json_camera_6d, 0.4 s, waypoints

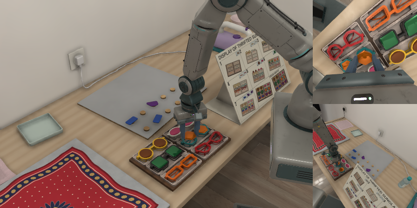R 123 110 1339, 3 81 59, -95 20 -22, 43. Base. Camera 1719, -2 -81 -59
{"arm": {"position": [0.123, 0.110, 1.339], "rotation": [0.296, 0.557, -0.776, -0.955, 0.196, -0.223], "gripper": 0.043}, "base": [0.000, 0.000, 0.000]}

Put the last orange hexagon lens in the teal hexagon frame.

{"arm": {"position": [0.124, 0.113, 1.343], "rotation": [0.296, 0.556, -0.776, -0.955, 0.196, -0.223], "gripper": 0.033}, "base": [0.000, 0.000, 0.000]}
